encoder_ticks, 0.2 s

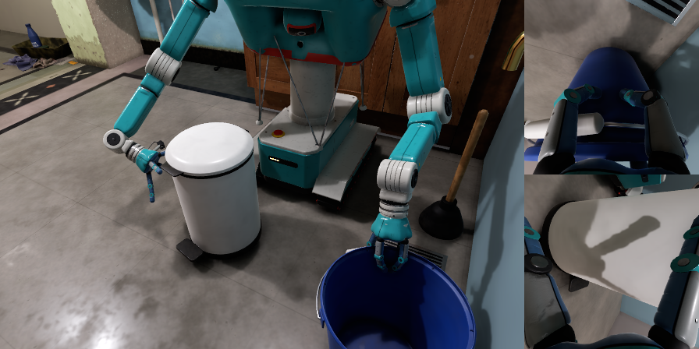R joints 55 33 -21 32 105 -87 -80, 507 -254 217, -16 87 -46, 63 45 63, 126, tips 0 -105 99, 104 0 100, 0 104 100, -104 0 100. L joints 26 26 4 91 12 -67 -19, 535 428 211, 41 15 -90, -84 45 -31, 19, tips 0 24 124, 27 0 123, 0 -8 124, -10 0 124. Torso joints 9. Camera 1060 454 871, -65 -43 -62, -51 86 -7
2670,2428,1810,2418,3242,1054,1132,126,0,-105,99,104,0,100,0,104,100,-104,0,100,2349,2339,2094,3084,2186,1290,1837,19,0,24,124,27,0,123,0,-8,124,-10,0,124,9

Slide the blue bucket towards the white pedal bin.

2670,2428,1810,2418,3242,1054,1132,126,0,-105,100,106,0,98,0,105,99,-105,0,99,2349,2338,2094,3084,2186,1290,1837,14,0,24,124,28,0,123,0,-3,123,-3,0,123,9
